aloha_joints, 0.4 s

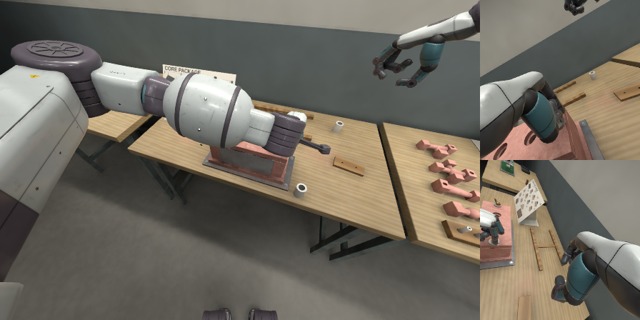R joints 140 77 -100 100 101 -65 -7, 702 -458 383, 0 -1 -100, 87 50 0, 16, tips 24 32 133, 26 84 135, 9 54 93. L joints 117 19 -104 120 26 -73 100, 638 -196 200, 27 -21 -94, -90 30 -32, 0, tips 30 -54 100, 25 -64 155, 8 -55 93. Torso joints 445. Base. Head 0 51. Camera 209 -1 614, 63 0 -78, 0 -100 0
[2.050, 0.331, -1.809, 2.096, 0.452, -1.267, 1.747, 0.00, 0.030, -0.054, 0.100, 0.025, -0.064, 0.155, 0.008, -0.055, 0.093, 2.437, 1.349, -1.747, 1.751, 1.769, -1.128, -0.128, 0.14, 0.024, 0.032, 0.133, 0.026, 0.084, 0.135, 0.009, 0.054, 0.093, 0.445, 0.000, 0.000, 0.000, 0.000, 0.891]

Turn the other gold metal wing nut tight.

[2.049, 0.422, -1.822, 2.158, 0.433, -1.245, 1.734, 0.00, 0.030, -0.054, 0.100, 0.026, -0.058, 0.153, 0.008, -0.055, 0.093, 2.434, 1.348, -1.749, 1.749, 1.769, -1.125, -0.129, 0.14, 0.024, 0.032, 0.133, 0.026, 0.084, 0.135, 0.009, 0.054, 0.092, 0.446, 0.000, 0.000, 0.000, 0.000, 0.891]
